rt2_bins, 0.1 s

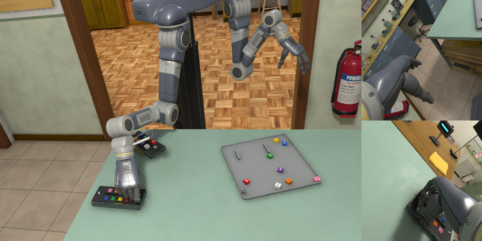R 288 -664 24, 0 0 -100, 77 -64 0, 2, tips 17 34 106, 19 59 108, 6 43 67, -10 40 60, -21 40 54. L 371 200 138, 0 0 -100, -100 0 0, 96, tips 15 12 123, 21 -106 124, 4 -106 125, -13 -107 122, -28 -104 102. Base. Camera 940 -1014 775, -62 56 -55, 72 68 -12

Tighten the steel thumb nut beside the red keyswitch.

0 128 128 128 128 128 104 255 128 128 128 128 128 128 128 128 127 128 128 128 128 128 127 128 128 128 128 128 128 0 128 128 128 128 128 128 128 128 128 128 128 128 128 128 128 128 128 128
